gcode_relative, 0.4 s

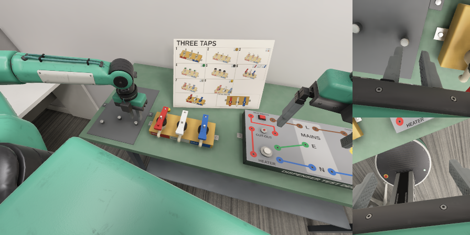R 395 -154 288, 0 0 -100, 0 -100 0, 110. L 395 349 63, -1 0 -100, 19 -98 0, 26. Base. Head 25 52. Camera 122 34 547, 55 26 -79, 43 -90 0

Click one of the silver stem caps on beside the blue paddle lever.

T2 G91 G1 X-2.4 Y11.8 Z-20.4 A-0.3 B0.0 C0.0 S26.2
